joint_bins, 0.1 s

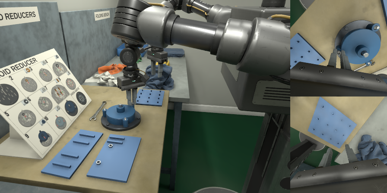R joints 116 40 -118 127 -69 9 -53, 430 -270 967, 0 0 -100, 73 -68 0, 42. L joints 100 -8 -110 80 -71 13 132, 507 -40 909, 0 0 -100, 73 68 0, 12. Torso joints 721. Base. Camera 300 713 1306, 17 -89 -43, -98 -19 0

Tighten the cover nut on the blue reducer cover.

128 128 128 128 128 128 128 98 128 128 128 128 128 128 128 0 128 128 128 128
